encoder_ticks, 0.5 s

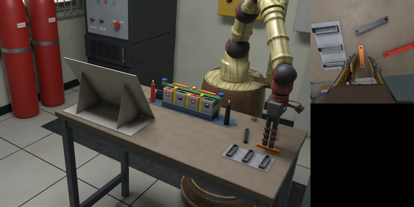R joints -30 22 28 81 -1 48 130, 589 310 44, 0 -1 -100, -99 16 -1, 36. Torso joints 186. Base. Camera 1799 413 713, -80 -42 -42, -47 88 2
1706,2304,2372,2964,2034,2590,3530,36,186,0,0,2048

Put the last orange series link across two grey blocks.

1708,2305,2373,2964,2034,2588,3528,36,186,0,0,2048
